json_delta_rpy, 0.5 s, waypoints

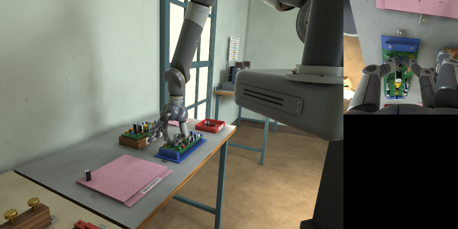R 537 206 54, 5 3 -100, 69 73 6, 0, tips 0 -13 174, 30 95 176, 0 10 177, -30 95 176. Base. Camera -321 455 419, 93 -26 -26, -27 -96 1

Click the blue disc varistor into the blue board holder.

{"arm": {"position": {"x": 0.0, "y": 1.1, "z": -4.5}, "thumb": {"thumb_x": 0.0, "thumb_y": 21.0, "thumb_z": -10.9}, "index": {"index_x": 0.0, "index_y": 0.1, "index_z": 0.0}, "middle": {"middle_x": 0.0, "middle_y": -32.2, "middle_z": -19.3}, "ring": {"ring_x": 0.0, "ring_y": 0.1, "ring_z": -0.1}}, "base": {"forward": 0.2, "left": 0.0, "turn_left": 0.0}}
